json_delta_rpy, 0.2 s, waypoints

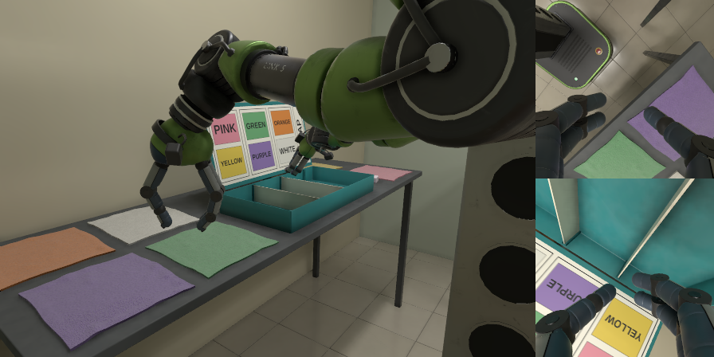R 534 -422 159, 67 -14 -73, -36 79 -49, 17, tips 0 -18 146, 12 16 146, -12 17 146. L 296 216 211, 3 0 -100, 79 61 2, 40, tips 0 29 146, 12 -28 146, -12 -28 146. Base. Camera -130 550 399, 60 -76 -23, -79 -62 0

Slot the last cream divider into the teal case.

{"right": {"position": {"x": 9.3, "y": 1.7, "z": 2.9}, "rotation": {"roll": -4.6, "pitch": -1.9, "yaw": 9.6}, "thumb": {"thumb_x": 0.0, "thumb_y": 0.1, "thumb_z": 0.0}, "index": {"index_x": 0.0, "index_y": -0.3, "index_z": 0.0}, "middle": {"middle_x": 0.0, "middle_y": -0.7, "middle_z": -0.1}}, "left": {"position": {"x": 0.1, "y": -0.2, "z": 0.0}, "grip": 0.32, "thumb": {"thumb_x": 0.0, "thumb_y": 0.4, "thumb_z": -0.3}, "index": {"index_x": 0.0, "index_y": -0.3, "index_z": 0.1}, "middle": {"middle_x": 0.0, "middle_y": -0.3, "middle_z": 0.1}}, "base": {"forward": 0.0, "left": -0.2, "turn_left": 0.0}}
